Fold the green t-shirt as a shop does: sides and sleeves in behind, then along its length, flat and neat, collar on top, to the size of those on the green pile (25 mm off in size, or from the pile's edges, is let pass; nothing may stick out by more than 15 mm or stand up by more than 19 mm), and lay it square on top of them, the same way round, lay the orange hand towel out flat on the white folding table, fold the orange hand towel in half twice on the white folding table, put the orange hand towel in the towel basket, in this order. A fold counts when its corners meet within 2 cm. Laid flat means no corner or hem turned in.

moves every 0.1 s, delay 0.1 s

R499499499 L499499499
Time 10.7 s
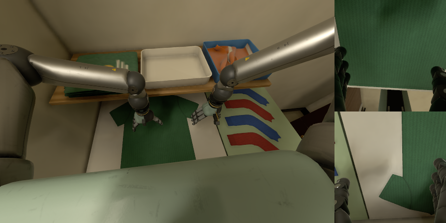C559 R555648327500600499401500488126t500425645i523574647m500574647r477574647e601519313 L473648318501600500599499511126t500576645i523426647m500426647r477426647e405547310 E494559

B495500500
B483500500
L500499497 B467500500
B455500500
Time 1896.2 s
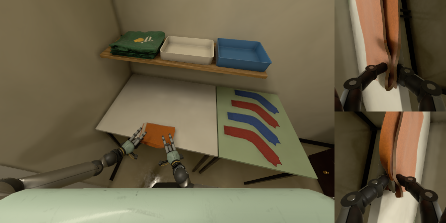C553 R501697323471546584485411543006t500490646i523602630m500513648r477602630e588632246 L453695335558546567470589465006t500513646i523399631m500488649r477397629e375605251 E500553

Rt500534477i500494505r500493506 Lt500480490i500501501m500532482r500503503
Ri500494505r500494505 Lt500470481i500504504m500547466r500506505
Ri500493505m500452463r500493505 Lt500467478i500507506m500550460r500507506
Ri500493504r500494504 Li500508506r500507506
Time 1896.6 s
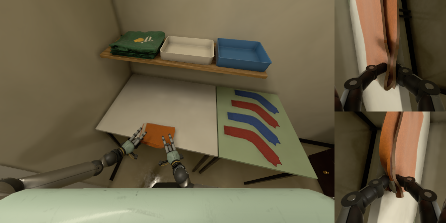C553 R501697323471545584485411543002t500491645i523594636m500511647r477594636e588632246 L453695335558546567470589465002t500510645i523401633m500490648r477401632e375605251 E500553

Ri500493504 Lr500506505
Ri500493504r500496503 Li500506504r500507505
Ri500493504r500495503 Li500506504
Ri500493504r500496502 Li500507504
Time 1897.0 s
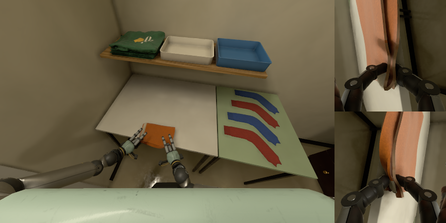C553 R501697323471545584485411543002t500491645i523586641m500511647r477589640e588632246 L453695335558546567470589465002t500510645i523409638m500490648r477409638e375605251 E500553

Ri500494503r500499500 Lr500503502
R501496499i500495502r500499501 L501496499i500504502r500504502
R500489500r500496502 L501490500i500504502
R500484502499500500500r500497502 L500485501500500501500i500505502r500503502
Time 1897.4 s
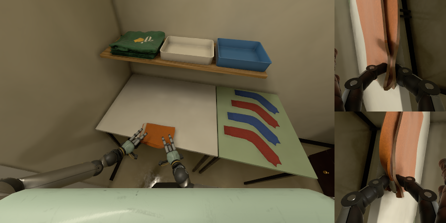C553 R501696323471545584485411543002t500491645i523579644m500511647r477586642e588632246 L453695335558546567470589465002t500510645i523415642m500490648r477412640e375605251 E500553

R500482503r500501499 L500482503r500504502
R501481504499500500500r500500499 L501482504499500501500i500504502
R501482505498501499500 L502482505498500502500i500503501r500502501
R501481507497501499500r500497501 L502481506498500502500r500502501
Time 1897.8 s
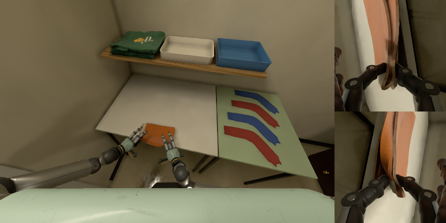C553 R501688325471547583485412545002t500491645i523577645m500511647r477583643e591631247 L453687336557547567469588464002t500510645i523421644m500490648r477418643e371600251 E500553

R502479509496500499500r500495502e508495511 L502479509497500503500r500502501
R503480511496500499500e509494514 L502479512497500503500
R503481513496500499500 L503480513497500503500
R503481515495500498500 L503481514496500504500m500548461r500501500
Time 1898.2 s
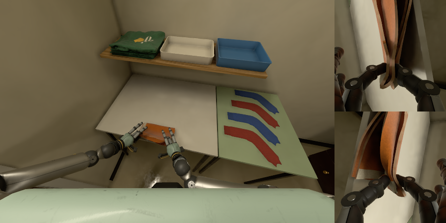C553 R502680329472552581483415550002t500491645i523577645m500511647r477579644e594629251 L454679341555552565466585460002t500510645i523423645m500490648r477419644e368595254 E500553

R504481516494501498500 L504481516495499504500r500501500
R504483517494501498500 L504483518495499504500r500502500
R504485519494501498500 L504485519496499504500r500502501
R504488519494502498500m500453463 L504486520496499504500
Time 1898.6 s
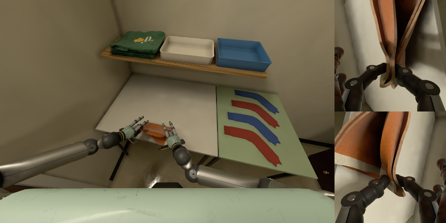C553 R503673337475560576481420557002t500491645i523577645m500511647r477578645e595627257 L455672348552560562462580454002t500510645i523423645m500490648r477421644e368592259 E500553

R504490519495502499500 L505489519495499504500
R504492518495501499500 L505492518496499504500e507499520
R505494517495501499500 L505494517496499503500
R505495517496501499500e497499507 L505495517497499503500
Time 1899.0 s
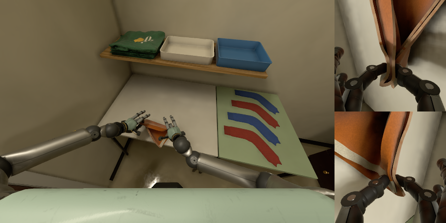C553 R504670344478565572481424562002t500491645i523577645m500510647r477578645e594626260 L457669355548565559459576449002t500510645i523423645m500490647r477422645e370592265 E500553

R504495516496501499500 L504495517497499503500
R504496516496501499500 L504496516497499503500
R505498515496501499500 L504497516497499503500
R504499511497501499500 L503498512
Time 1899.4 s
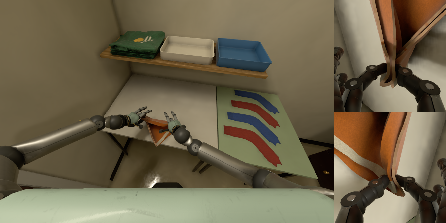C553 R506668353480570568481429568002t500491645i523577645m500510647r477578645e591627262 L459667364544570556456571445001t500510645i523423645m500490647r477422645e375593273 E500553

R502499505 L502498505499500501500
hold
hold
hold
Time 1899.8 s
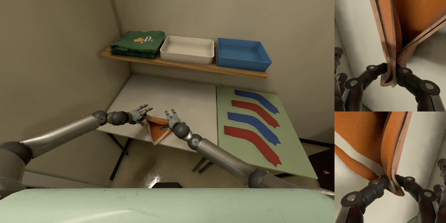C553 R507668355481572567481430569002t500491645i523577645m500510647r477578645e590628262 L459667366543572555456570444001t500510645i523423645m500490647r477422645e376593275 E500553

R501499499
hold
L500500499
hold
hold
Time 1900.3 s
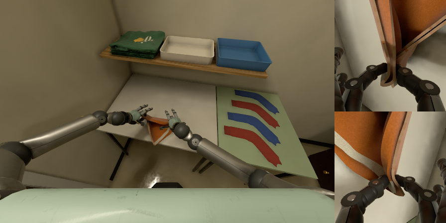C553 R507668355481572567481430569002t500491645i523577645m500510647r477578645e590628262 L459667366543572555456570444001t500510645i523423645m500490647r477422645e376593275 E500553

hold
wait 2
R500500493501499501500 L499500493501500499500
R498501486503499501500 L498501487502500498500
R498502483504499501500 L497501484503501498500
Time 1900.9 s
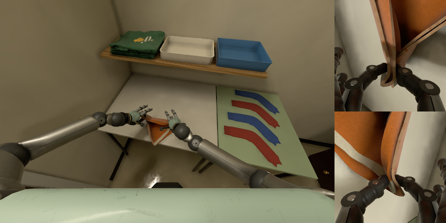C553 R506668352480570568481429568002t500491645i523577645m500510647r477578645e591627261 L459668364544571556457571444001t500510645i523423645m500490647r477422645e374593272 E500553

R498503483504499501500 L497502484503501498500
R498505484503499501500 L498504484503501498500
R498506484503499501500 L498505484504501497500
R497506483504498501500 L497506483504501497500
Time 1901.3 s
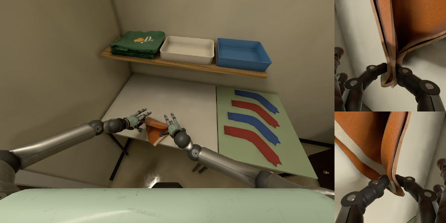C553 R505670347478567571481426564002t500491645i523577645m500510647r477578645e594626261 L458669358547567558458574448001t500509645i523423645m500490647r477422645e372593268 E500553

R497507482505498501500 L497507482504501497500
R498509482505499501500e501500495 L498509482504501497500
R498512481505499502500e500502493 L498511482504501497500
R498513482506499502500e499503491 L498513482505501496500
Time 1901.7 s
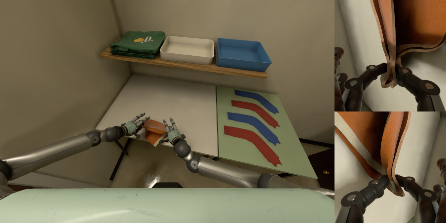C553 R504675339474560575481420557002t500491645i523577645m500510647r477578645e596626257 L456674350551561561461579453001t500509645i523423645m500490647r477422645e369594260 E500553

R498515483506499502500 L497515483505501496500
R498514484505499501500 L497515484504501497500
R498516484505499501500 L499515485504501497500
R498515486505500502500 L499515486504500497500
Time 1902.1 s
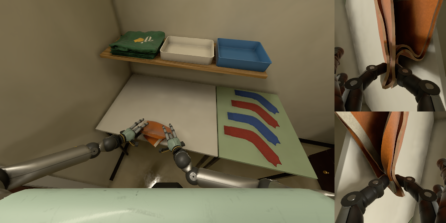C553 R503680333472555579482416552002t500491645i523577645m500510647r477578645e595628254 L455679344554555564464584458001t500509645i523423645m500490648r477422645e369596256 E500553

R498516487504500502500 L499515487504500497500
R499515489504500501500 L499515488503500497500
R499515490504500501500 L499515489503500497500
R500514491503500501500 L499514491503500498500e505508499
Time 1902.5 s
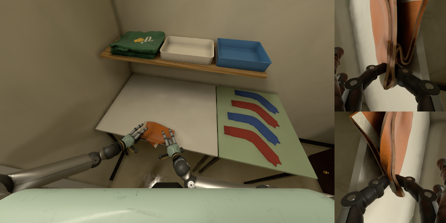C553 R502687328471549582484413546002t500491645i523577645m500511647r477578645e592630250 L454686340557549566468587463001t500509645i523423645m500490648r477422645e371600253 E500553

R500514492503500501500 L500514492503500498500
R500513493503500501500 L500513495
R500512494502500501500 L500513494502500499500
R500507496t500533478 L500507496
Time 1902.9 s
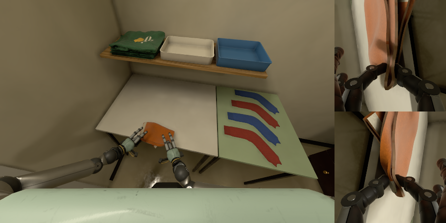C553 R501693325470545584485411542002t500491645i523577645m500511647r477578645e589632247 L454692337558545568471589466001t500509645i523423645m500490648r477422645e374604252 E500553

hold
R501500500
hold
hold
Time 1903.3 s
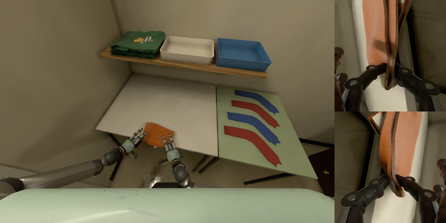C553 R501695325470544585486410542002t500491645i523577645m500511647r477578645e588632246 L454693336558544568471590467001t500509645i523423645m500490648r477422645e375605251 E500553

L501499499
Lt500470479i500499500m500548462
L501498500t500479487i500492496m500536476r500493496
Lt500498497i500483491m500511493r500483490
L501497500t500509500i500478486m500494499r500483489
L501497499t500511501i500484489m500492499r500486491
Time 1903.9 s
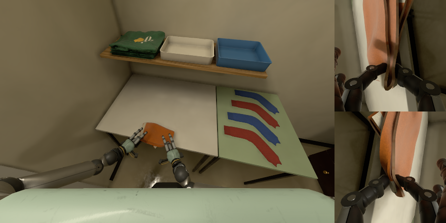C553 R501694325470544585485410542002t500491645i523577645m500511647r477578645e588632246 L454693337558544568471590467003t500510644i523416642m500490648r477416642e375605251 E500553

L501496498t500511501i500489491m500491499r500489492
L501496496t500507501
L501496495t500502500m500498500r500495496
L500496496
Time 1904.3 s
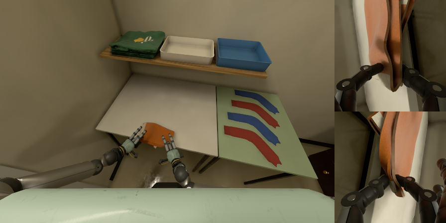C553 R501694325470544585485410542002t500491645i523577645m500511647r477578645e588632246 L454692336558544568471590467023t500521645i523398630m500481646r477399631e374604251 E500553

L500496497t500496499i500500501m500505499r500500499
L500497497t500491497i500503503m500511496r500503502
L501497498t500498500i500500501m500501500r500499499
L501496499t500502500
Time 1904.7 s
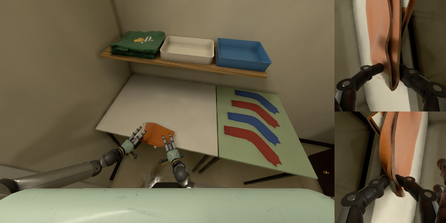C553 R501694325470544585485410542002t500491645i523577645m500511647r477578645e588632246 L454691334558544568471590467012t500517644i523399630m500487644r477400631e373603250 E500553

L501495500t500504501
L501496501i500499499m500497501
hold
hold
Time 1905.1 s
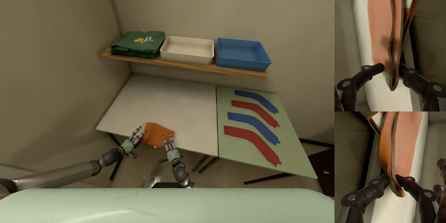C553 R501694325470544585485410542002t500491645i523577645m500511647r477578645e588632246 L454689335558544568471590467018t500519644i523399631m500483646r477397629e372602250 E500553

hold
Lt500497500m500503500
L500500499t500496500m500504500
L500501499
L500502499t500496500m500504500
Lt500496500m500504500
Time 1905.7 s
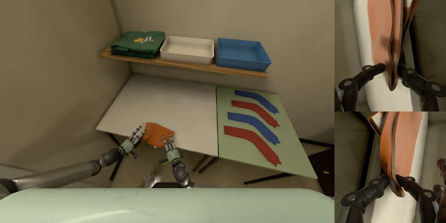C553 R501694325470544585485410542002t500491645i523577645m500511647r477578645e588632246 L454690335558544568471590467013t500516645i523399630m500486646r477397629e373603250 E500553

L501501499t500496500m500504500
L501502499t500496500m500504500
Lt500496500m500505500
L500500500t500496500m500505500
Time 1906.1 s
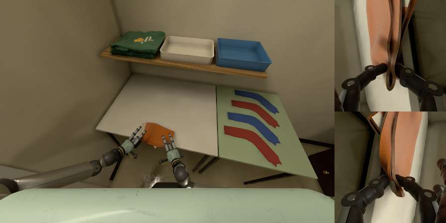C553 R501694325470544585485410542002t500491645i523577645m500511647r477578645e588632246 L454691335558544568471590467007t500513645i523399630m500489647r477397629e373603250 E500553

Lt500495500m500506500
Lm500507499
L501499499t500493499m500508499
Lt500491496i500499499m500514494r500501501
Lt500478489i500502501m500532481r500506505
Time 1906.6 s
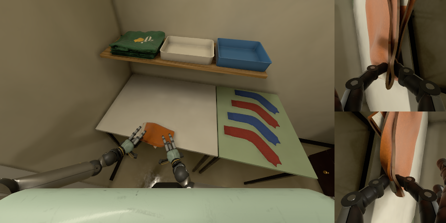C553 R501694325470544585485410542002t500491645i523577645m500511647r477578645e588632246 L453691335558544568471590467004t500512646i523399630m500490649r477397629e373603250 E500553

Lt500467479i500505504m500546464
Lt500465477i500507505m500548460r500506505
Lt500465477i500506504r500506505
Li500504503r500506505
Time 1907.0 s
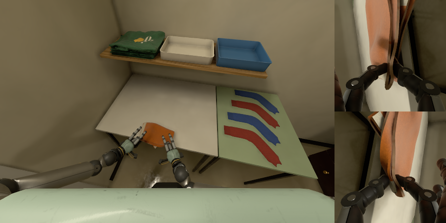C553 R501694325470544585485410542002t500491645i523577645m500511647r477578645e588632246 L453691335558544568471590467001t500511646i523408638m500492647r477403634e373603250 E500553

Lr500507505
R501498499 L501498499i500499499r500507504
R501490500 L501493501499500500500r500505503
R501482501e507496505 L501487503r500506504
